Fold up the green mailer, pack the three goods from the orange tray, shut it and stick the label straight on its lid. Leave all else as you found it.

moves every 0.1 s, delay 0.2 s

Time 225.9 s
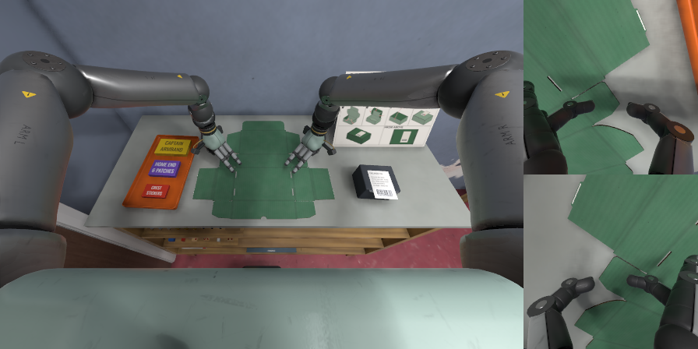C557 R550653371493600495421491439042t500469629i523602630m500529631r477602630e589542320 L457654372507600495421508561042t500531629i523397629m500471630r477401632e416543321 E500557

hold
R500501499 L500501498
R500504498 L500503498
R500505498 L500505498
R500504498 L500504498
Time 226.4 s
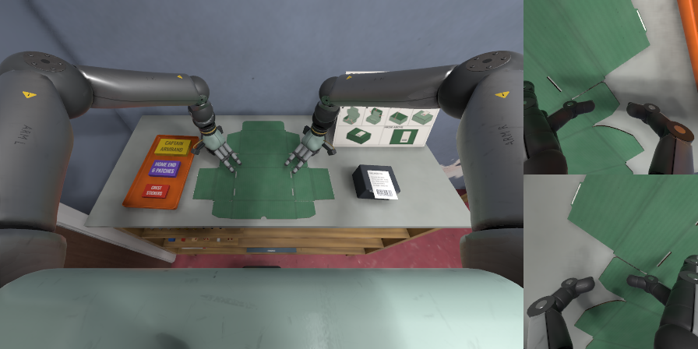C557 R550654371493600495421491439042t500469629i523602630m500529631r477602630e589542320 L457654372507600495421508561042t500531629i523397629m500471630r477401632e416543321 E500557

R500504498 L501504498
R500504498 L501504498
R500504498 L501504498
R500504498 L500504499
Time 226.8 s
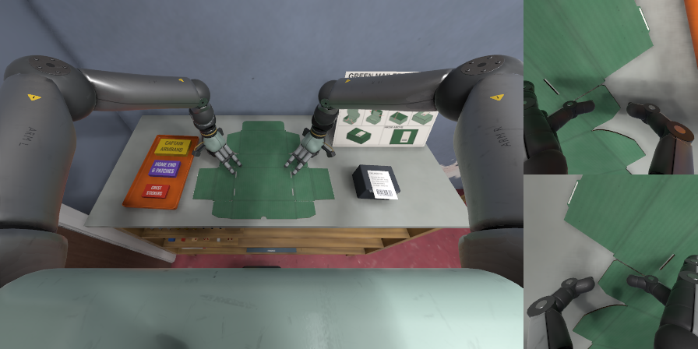C557 R550656371493600494421491439042t500469629i523602630m500529631r477602630e589544320 L457656371507600495421508561042t500531629i523397629m500471630r477401632e416544321 E500557

R500504498 L500505498
R500504499 L500505498
R500505499e499512502 L500504498
R500505498e500512501 L500503499
